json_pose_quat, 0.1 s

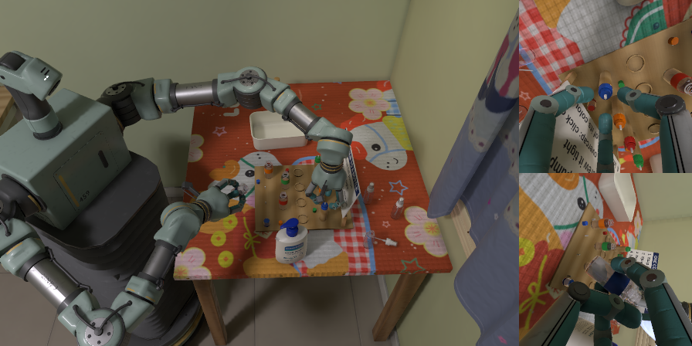R 414 198 165, 8 87 -49, 69 31 66, 28, tips 0 28 102, 19 5 151, -18 4 150. L 633 333 112, 0 0 -100, -80 -61 0, 33, tips 0 25 146, 21 -12 147, -21 -12 147. Base. Camera 836 -369 1102, -33 54 -77, 87 48 -3
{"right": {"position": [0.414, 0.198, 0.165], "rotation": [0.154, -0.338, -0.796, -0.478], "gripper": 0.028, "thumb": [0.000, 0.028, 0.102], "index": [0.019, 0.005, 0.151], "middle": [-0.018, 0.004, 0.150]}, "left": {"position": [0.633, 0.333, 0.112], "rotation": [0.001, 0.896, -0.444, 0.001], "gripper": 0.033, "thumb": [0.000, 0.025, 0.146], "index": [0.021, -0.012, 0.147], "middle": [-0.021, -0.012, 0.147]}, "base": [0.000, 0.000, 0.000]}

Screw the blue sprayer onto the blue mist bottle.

{"right": {"position": [0.399, 0.207, 0.126], "rotation": [0.078, -0.173, -0.834, -0.518], "gripper": 0.014, "index": [0.000, 0.001, 0.143], "middle": [0.000, 0.001, 0.143]}, "left": {"gripper": 0.034, "thumb": [0.000, 0.025, 0.147], "index": [0.020, -0.011, 0.146], "middle": [-0.021, -0.012, 0.146]}}
